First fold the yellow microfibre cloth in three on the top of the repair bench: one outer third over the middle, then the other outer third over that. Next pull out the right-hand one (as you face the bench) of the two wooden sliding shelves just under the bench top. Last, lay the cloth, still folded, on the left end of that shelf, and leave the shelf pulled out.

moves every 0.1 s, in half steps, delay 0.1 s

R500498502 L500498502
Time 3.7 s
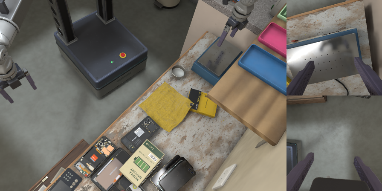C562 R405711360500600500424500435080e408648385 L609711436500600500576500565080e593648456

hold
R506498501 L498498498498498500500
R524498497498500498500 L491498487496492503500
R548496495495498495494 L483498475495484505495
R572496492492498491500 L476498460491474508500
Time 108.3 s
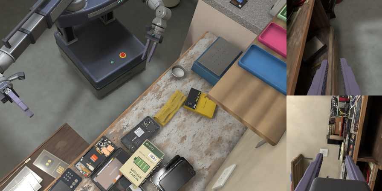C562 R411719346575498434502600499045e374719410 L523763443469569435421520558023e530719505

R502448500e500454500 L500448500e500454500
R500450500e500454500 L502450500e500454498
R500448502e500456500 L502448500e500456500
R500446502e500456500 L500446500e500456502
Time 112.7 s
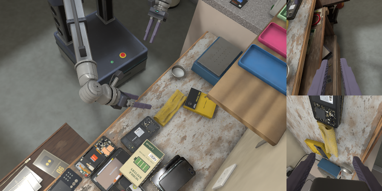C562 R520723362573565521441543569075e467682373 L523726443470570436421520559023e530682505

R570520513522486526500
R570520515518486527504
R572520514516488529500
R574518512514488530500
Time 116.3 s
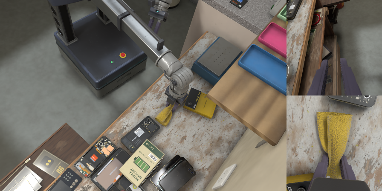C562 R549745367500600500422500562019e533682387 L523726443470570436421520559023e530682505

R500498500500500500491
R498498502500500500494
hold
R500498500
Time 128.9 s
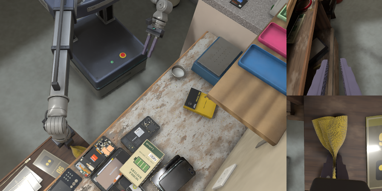C562 R440772330500600500434500425008e438709355 L523754443470571436421520559023e530709505

R500498500500500500540
R500498500500500500540
R500498502500498500540
hold
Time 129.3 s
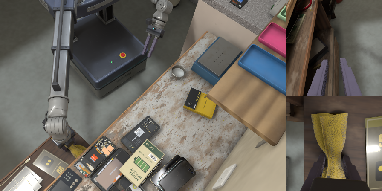C562 R440772329500600500434500425039e438709355 L523754443470571436421520559023e530709505

R500498502500500500500
hold
hold
R500498500498500498500
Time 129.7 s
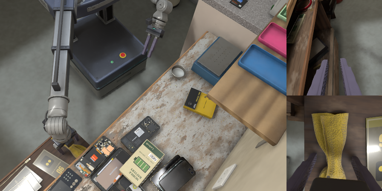C562 R441772330500600500434500425070e438709355 L523754443470571436421520559023e530709505

R500496500490500490500
R500494502482500479500
R500488502477500476500
R502484502476500474500
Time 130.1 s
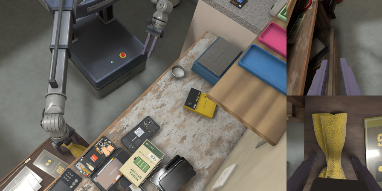C562 R440772329508599493434500425070e434709359 L523754443470571436421520559023e530709505

R500478500476500474500
R500474500476500474500
R500470500478500474500
R500466502478500474500
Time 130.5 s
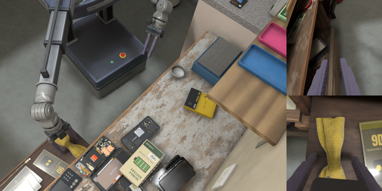C562 R441768329528593475434500425070e422710372 L523754443470570436421520559023e530710505

R500470502482500479500
R500476502487500486500
R500484500493500493500
hold
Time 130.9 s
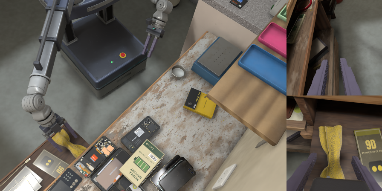C562 R440763330540584464434500425070e417710377 L523754443470570436421520559023e530710505

hold
R502496502500500500500
R502496502500500500460
R500498502500500500460
R500498500500500500460
hold
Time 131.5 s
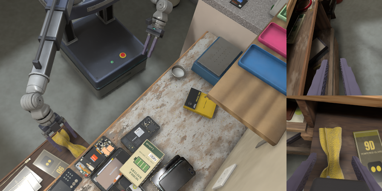C562 R440762330541584464434500425070e416710377 L523754443470570436421520559023e530710505

R500498500500500500460
R500498502500500500460
R500498502500500500460
R500496502500500500461
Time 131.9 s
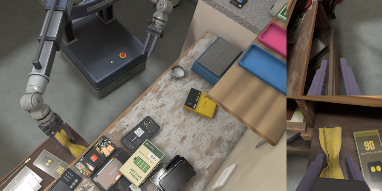C562 R440762329541584464434500425039e416710377 L523754443470570436421520559023e530710505

hold
hold
R502498500
hold
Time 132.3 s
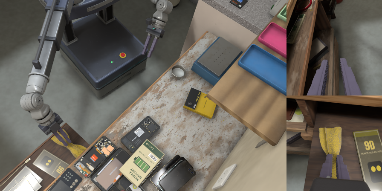C562 R440762330541584464434500425000e416710377 L523754443470570436421520559023e530710505

hold
R501502504501494506500
R501506506502490510500
R501510504504492511500
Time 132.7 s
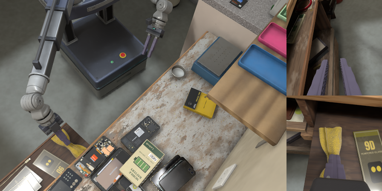C562 R441763330540585465436499423000e417710376 L523754443470570436421520559023e530710505

R500512502507496513500
R500516500511498516500
R498518500514498520500
R500518502516500519500
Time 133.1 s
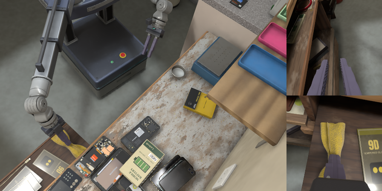C562 R440766330532591472439497421000e422710372 L523754443470570436421520559023e530710505

R500516502516500519500
R498514502516500519500
R500510502516500517500
R500506502513500516500
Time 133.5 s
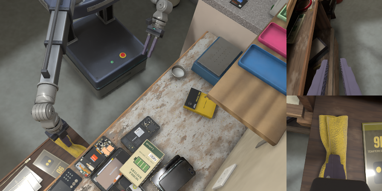C562 R440770330519597483439498421000e429710365 L523754443470570436421520559023e530710505

R500504500511500512534
hold
hold
hold
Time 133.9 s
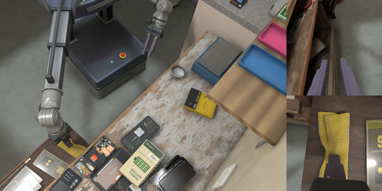C562 R440772330512599489439499421000e432710362 L523754443470570436421520559023e530710505

hold
hold
hold
hold
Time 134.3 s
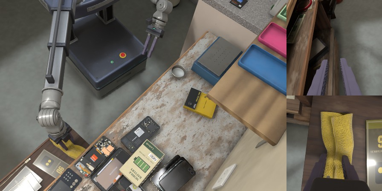C562 R440772330512599489439499421034e432710362 L523754443470570436421520559023e530710505

R500496500500500498500
R500490500492500489500
R500484502482500481508
R501476504477500476500
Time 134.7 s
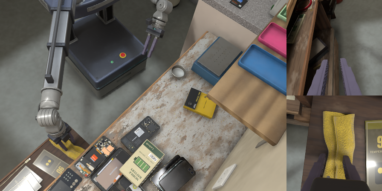C562 R440771330517597485439498421034e428710366 L523754443470570436421520559023e530710505

R500472500476500474523
R502468498476500474500
R502464500478500474524
R504468499482500479500
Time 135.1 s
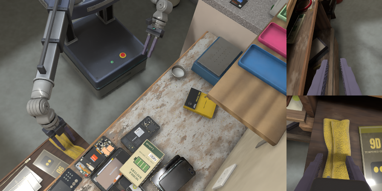C562 R440765330535589469439496421055e419710375 L523754443470570436421520559023e530710505

R502474500487500484500
R502484500
hold
R502496500498500500500
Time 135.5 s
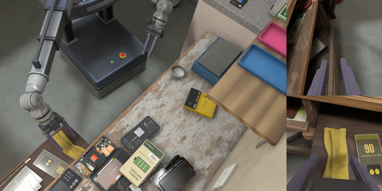C562 R441761330543582462438496421065e416710378 L523754443470570436421520559023e530710505

hold
R500496502500500500500
L502496500
R500490502e500492500 L502490500e500492500
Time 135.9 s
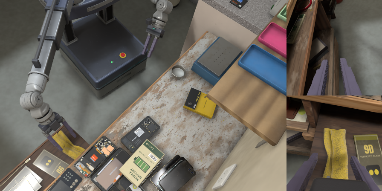C562 R441761330543582462438496421065e415710379 L523754443470570436421520559023e530710505

R500476502e502478500 L500476500e500478500
R500460502e500464500 L500460502e500464500
R500446500e498456502 L500448502e501456504
R500438500e495454505 L500438502e501454506
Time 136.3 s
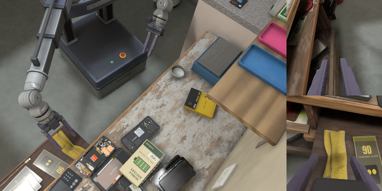C562 R441757330543582462438496421065e416705379 L523750442470570436421520559023e530705505

R500440502e497456505 L500442502e501456504
R500444502e498456502 L500446500e500456502
R500446500e500454500 L502448500e500454500
R500446500e500456500 L500448500e500456500
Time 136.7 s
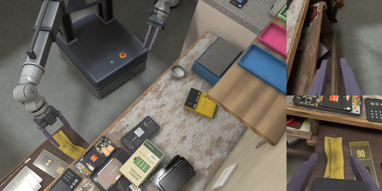C562 R441745330544581461438496421065e415693379 L523737442469569435421520558023e530693505

R502444500e500456500 L500446502e500456502
R502448502e502456500 L500450502e500456500
R500460502e505456495 L502462502e499456494
R500476502e503474495 L500478500e499474494
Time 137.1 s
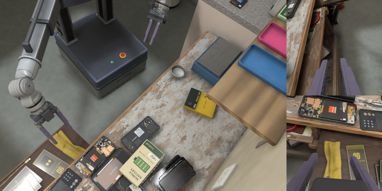C562 R441735330543581462438496421065e415683379 L523728443470570435421520558023e530683505

hold
hold
hold
hold
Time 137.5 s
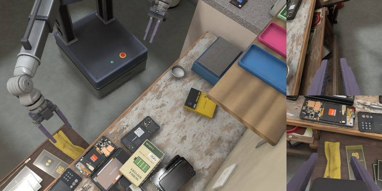C562 R441734330543582462438496421065e416682379 L523726442470570436421520559023e530682505

hold
hold
hold
hold
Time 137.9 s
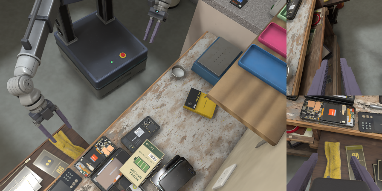C562 R441734330543582462438496421065e416682379 L523726442470570436421520559023e530682505

hold
hold
hold
hold
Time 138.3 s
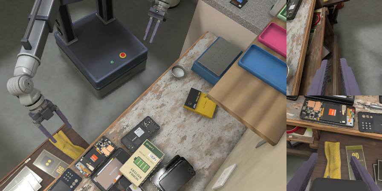C562 R441734330543582462438496421065e416682379 L523726442470570436421520559023e530682505

done
